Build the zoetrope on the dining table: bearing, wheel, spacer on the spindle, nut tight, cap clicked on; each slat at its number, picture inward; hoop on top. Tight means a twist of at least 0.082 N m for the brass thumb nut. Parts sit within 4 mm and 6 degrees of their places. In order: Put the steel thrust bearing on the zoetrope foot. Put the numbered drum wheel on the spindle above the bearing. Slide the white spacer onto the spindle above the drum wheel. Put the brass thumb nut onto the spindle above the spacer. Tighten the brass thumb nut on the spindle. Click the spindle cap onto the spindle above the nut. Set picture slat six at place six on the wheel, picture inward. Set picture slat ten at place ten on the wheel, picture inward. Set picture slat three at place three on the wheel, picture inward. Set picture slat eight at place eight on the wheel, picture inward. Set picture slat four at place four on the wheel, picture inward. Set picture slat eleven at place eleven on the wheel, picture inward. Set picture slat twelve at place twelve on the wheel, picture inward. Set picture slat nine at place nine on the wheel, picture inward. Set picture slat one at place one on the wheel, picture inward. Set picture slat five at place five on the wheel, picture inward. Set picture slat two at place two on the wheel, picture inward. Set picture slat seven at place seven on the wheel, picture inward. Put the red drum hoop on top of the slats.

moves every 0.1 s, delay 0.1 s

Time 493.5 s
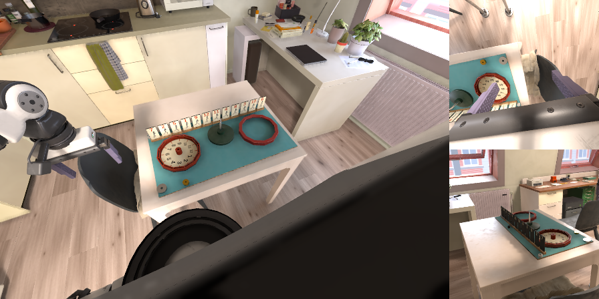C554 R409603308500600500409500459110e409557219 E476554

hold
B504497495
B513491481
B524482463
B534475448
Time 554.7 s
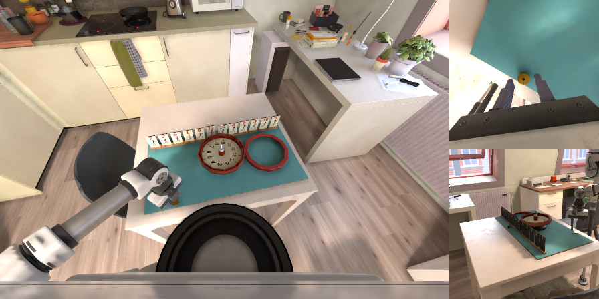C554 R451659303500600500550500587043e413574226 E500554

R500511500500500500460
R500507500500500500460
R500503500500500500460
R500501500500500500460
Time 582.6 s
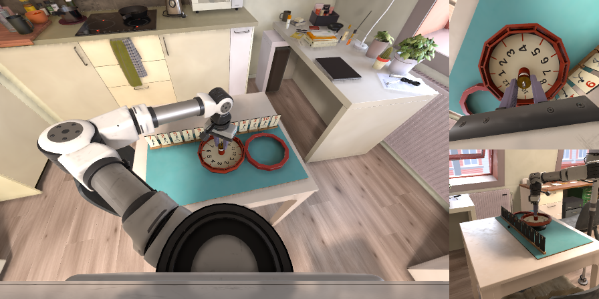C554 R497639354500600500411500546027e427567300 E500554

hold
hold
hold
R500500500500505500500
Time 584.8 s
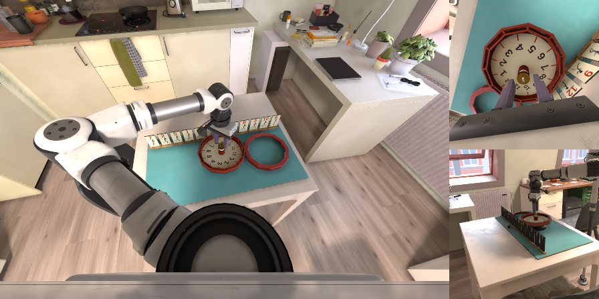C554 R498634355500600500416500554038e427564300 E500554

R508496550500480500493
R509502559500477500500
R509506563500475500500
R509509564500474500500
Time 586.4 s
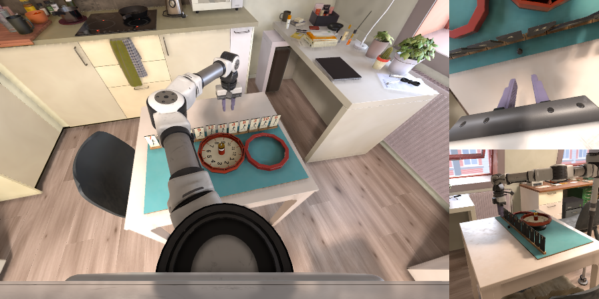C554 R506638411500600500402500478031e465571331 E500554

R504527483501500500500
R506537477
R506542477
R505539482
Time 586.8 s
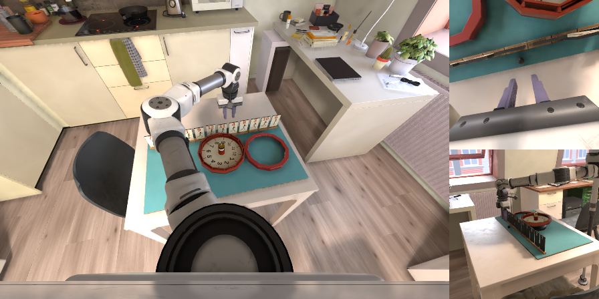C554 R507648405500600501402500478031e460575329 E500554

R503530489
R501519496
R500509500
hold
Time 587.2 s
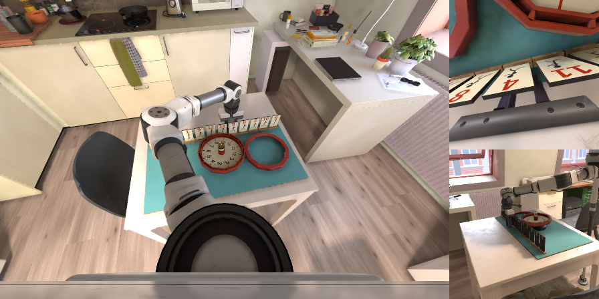C554 R509661399500600501402500478031e458581328 E500554

R500500500
hold
R500500500500500500469
hold
hold
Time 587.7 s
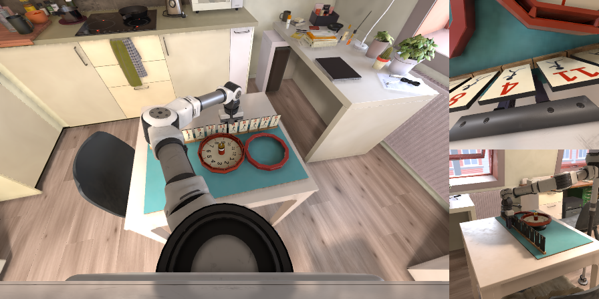C554 R509662400500600501402500478031e458582328 E500554

hold
hold
hold
R500499500
R500492500
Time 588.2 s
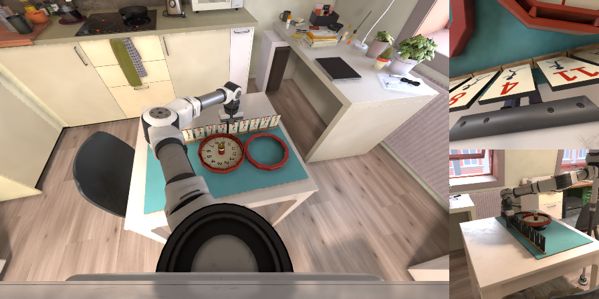C554 R509662400500600501402500478015e459582328 E500554

R500483499
R499468498
R499454495
R497445489
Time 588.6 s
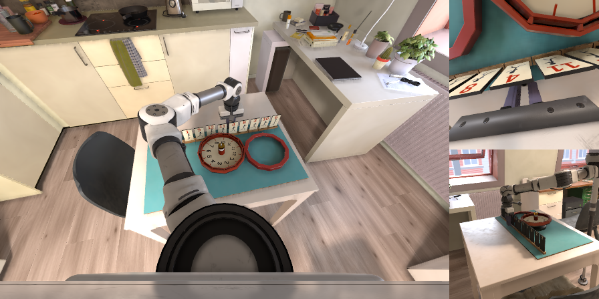C554 R509654399500600501402500478015e457578327 E500554

R495445481
R493456472
R491469463
R488477453
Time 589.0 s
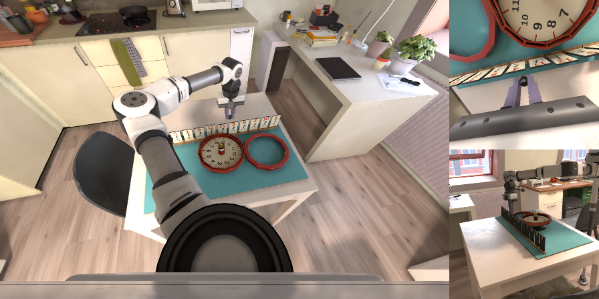C554 R507633392500600501402500478015e450565322 E500554

R486481446
R486486441
R486492442
R488503453
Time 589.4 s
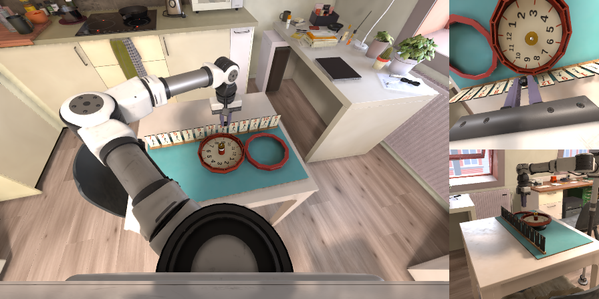C554 R501624370500600502402500478015e435558309 E500554

R492512466
R496517481
R498516492
R500510498
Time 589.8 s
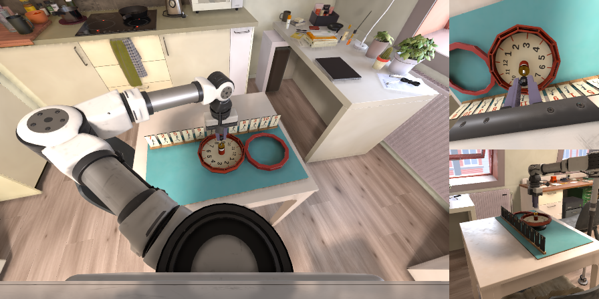C554 R497628354500600501402500478015e428558299 E500554

R500504500
R500501500
hold
hold
hold
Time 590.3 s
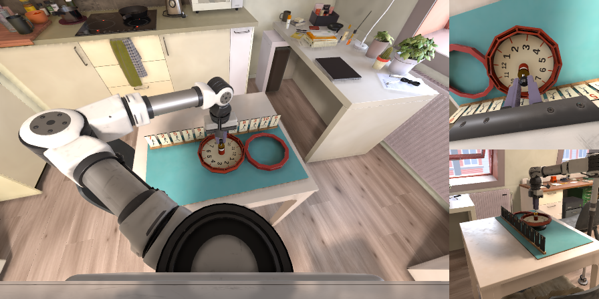C554 R497630354500600501402500478015e427559299 E500554

hold
R501503500e500498502
R501505499
R501506499
R500507500
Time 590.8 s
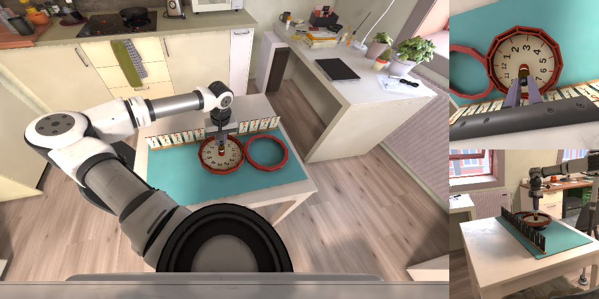C554 R497634354500600501402500478015e427561299 E500554

R500505500
R500505500
R500505500
R500505500
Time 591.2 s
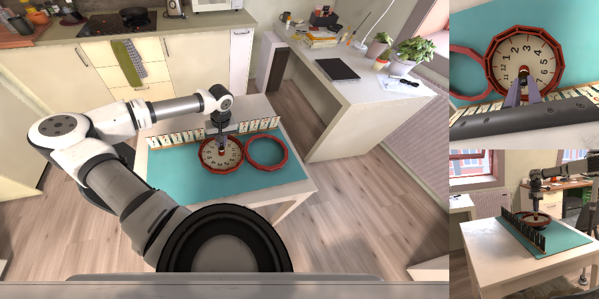C554 R497636354500600501402500478015e427562300 E500554

hold
hold
R500507500
R500509500
R499510500
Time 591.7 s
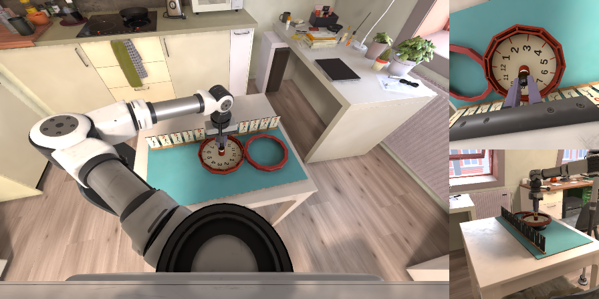C554 R497637354500600501402500478015e427562300 E500554

hold
hold
R500513500
R500516500
R500516499
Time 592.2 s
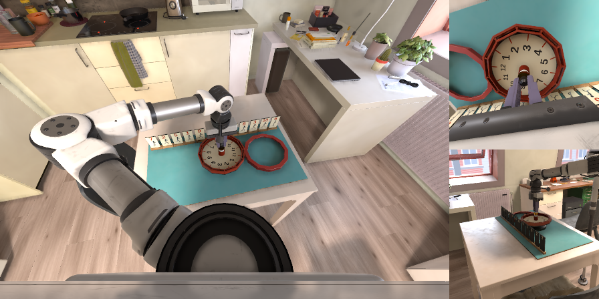C554 R497637354500600501402500478015e427563300 E500554

hold
hold
R500512499
R500508499
R500503499
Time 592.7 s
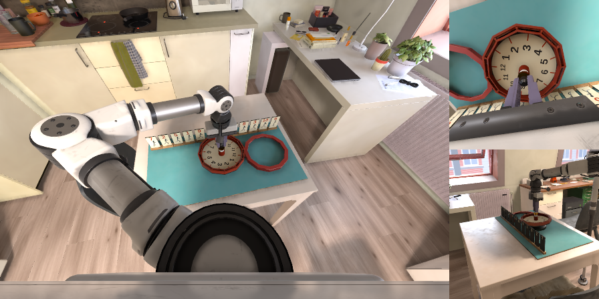C554 R497637354500600501402500478015e427562300 E500554

R500500499
R500499499
hold
hold
R500500500
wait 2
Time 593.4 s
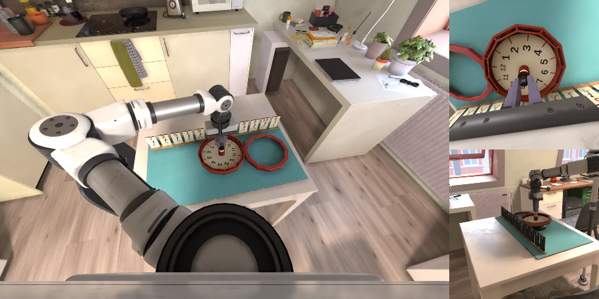C554 R497637354500600501402500478015e427562300 E500554

hold
R500500500500500500511
hold
hold
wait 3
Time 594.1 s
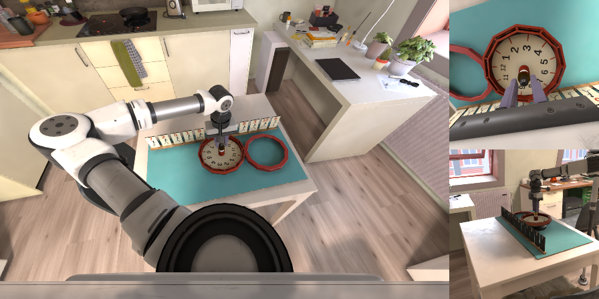C554 R497637354500600501402500478026e427562300 E500554

R500497500500500500514
R500488499
R503480502500498500500
R510477507500493500500
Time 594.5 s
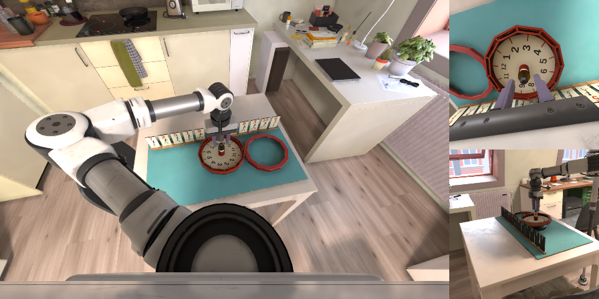C554 R497633354500600501402500478040e427561299 E500554

R521480516500486500500
R537487527500476500500
R549494537500468500500
R556500541500463500500
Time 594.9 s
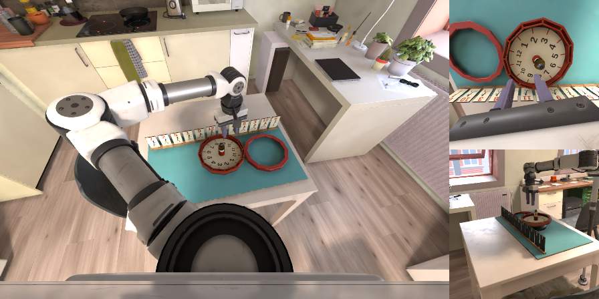C554 R509626362500600501412500453040e435557307 E500554

R558505543500461500500
R559509543500461500500
R559511543500461500500
R558512543501461500500
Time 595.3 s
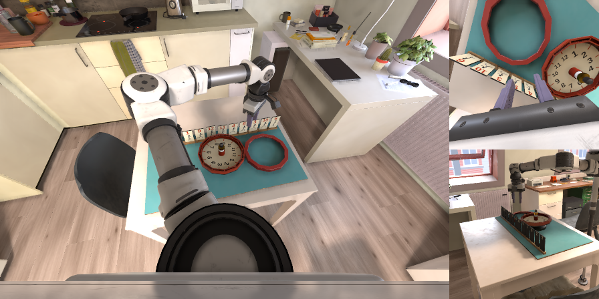C554 R534628380499600499451499413040e459558327 E500554

R557513543501462500500
R554515541501464500500
R547514535501468500500
R534513525502476500500
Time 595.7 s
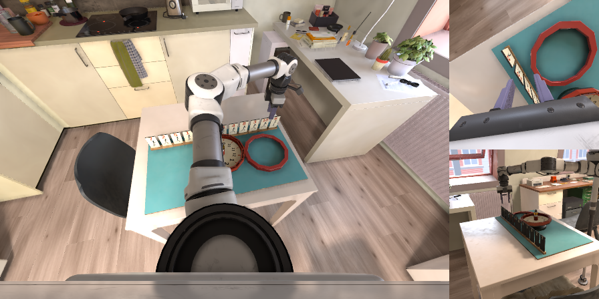C554 R557633397499600499503499400040e488564337 E500554

R521514516502485500500
R508519509
R502523503
R500523501
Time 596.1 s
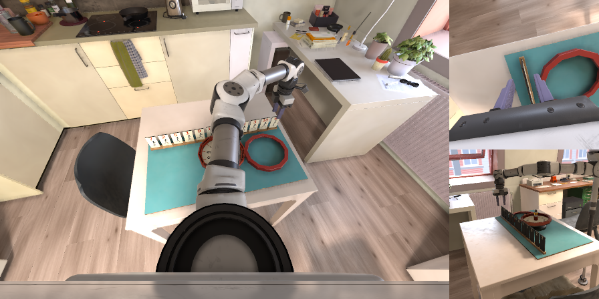C554 R565640403499600500521500402040e504570338 E500554

R500519500
R499511500
hold
hold
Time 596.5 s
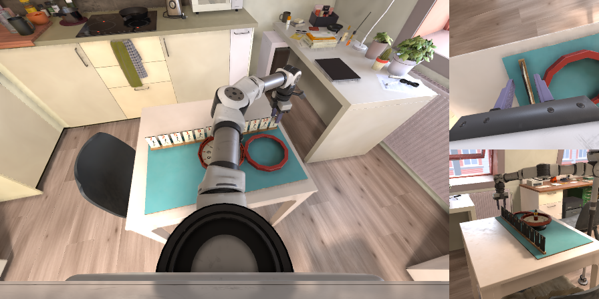C554 R565647403499600500521500402040e505574338 E500554

hold
R501502500500500500484
R501503500500500500460
R501503500
hold
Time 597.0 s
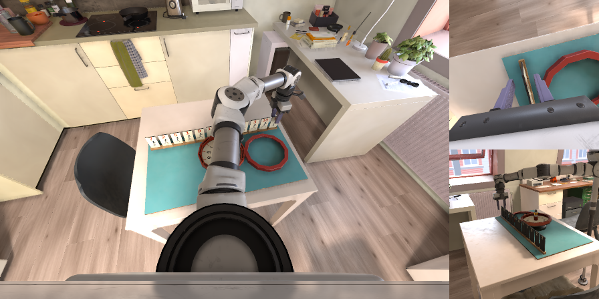C554 R565647403499600500521500402040e505574339 E500554

hold
hold
hold
R500499500
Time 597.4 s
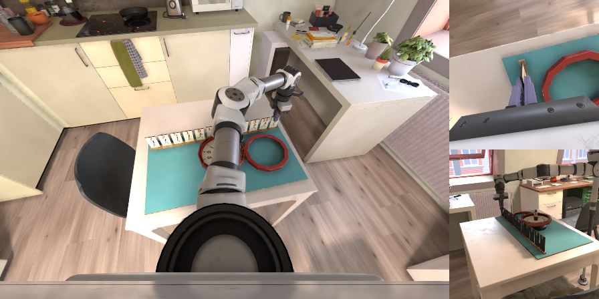C554 R565648403499600500521500402003e505574339 E500554

R500492500
R500481500
R500465500
R500452500
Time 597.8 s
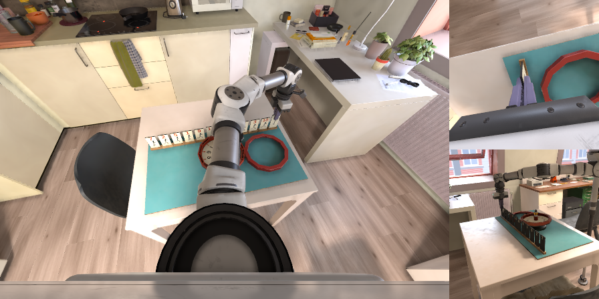C554 R565644403499600500521500402003e505572338 E500554

R497451498500499500500
R492458495499497500500
R478465489499491500500
R463469482500486500500
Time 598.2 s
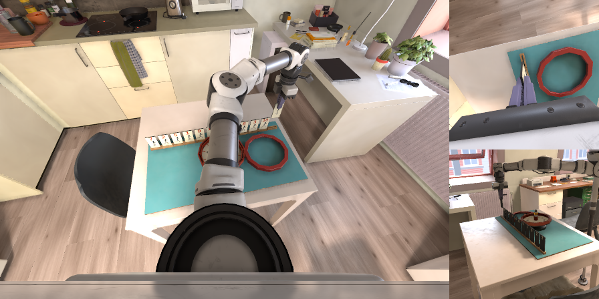C554 R564625403499600500523500403003e502562338 E500554

R450475476500481500500
R443482471499478500500
R440487469499477500500
R439490469499477500500
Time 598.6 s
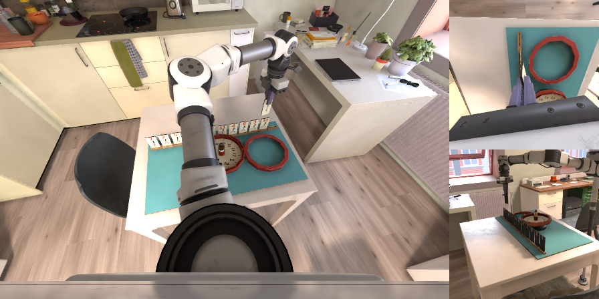C554 R545614393499600500547501412003e478552333 E500554

R439492468499476500500
R439493468499476499500e443494464
R438495469499476499500e445499461
R437498469499476500500e450497457
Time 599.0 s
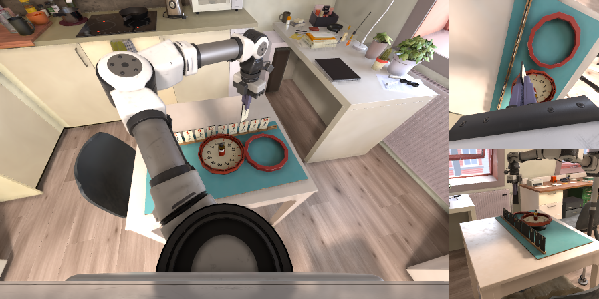C554 R519610380500600500574500433003e453545319 E500554

R438501468500476500500e454499454
R439506468500476500500e455511453
R441514470499477500500e460515454
R445522473499479500500
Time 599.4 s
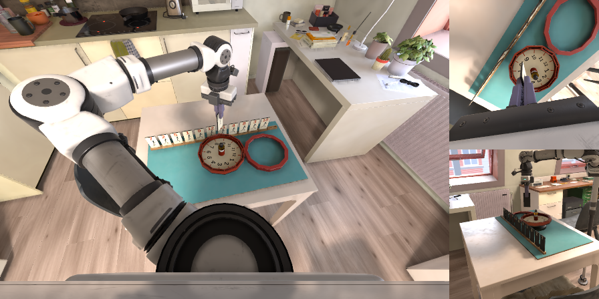C554 R493610367500600500593500462003e432547300 E500554

R457530478500484500500
R470535485500489500500
R485532492500494501500
R495524497
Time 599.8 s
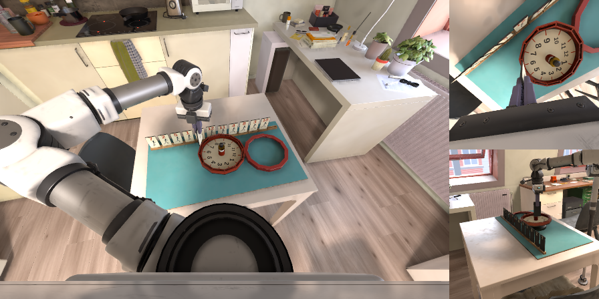C554 R474622357501600500599499486003e421552286 E500554

R499512499500499500500
hold
hold
hold
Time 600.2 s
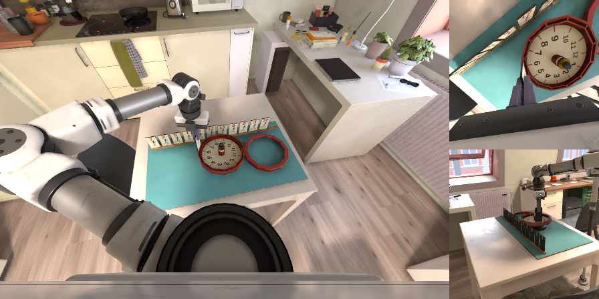C554 R473628356500600500599500488003e420555285 E500554

hold
R501501500
R502502500
R503503500
R503504500
R502505499
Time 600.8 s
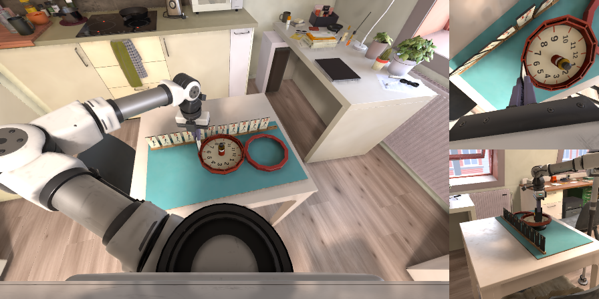C554 R473629356500600500599500488003e421555285 E500554

R501506499
R500506500
R500505501
R500505500
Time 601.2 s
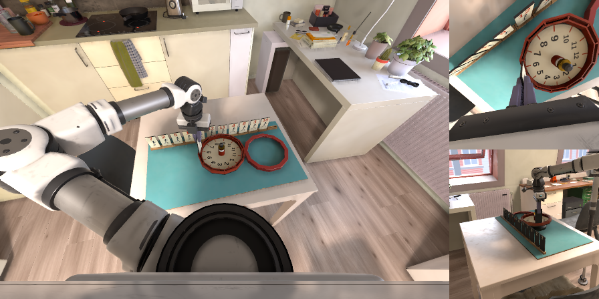C554 R474631356500600500599500488003e421556286 E500554

R500506500
R500509500
R500511500
R500512500
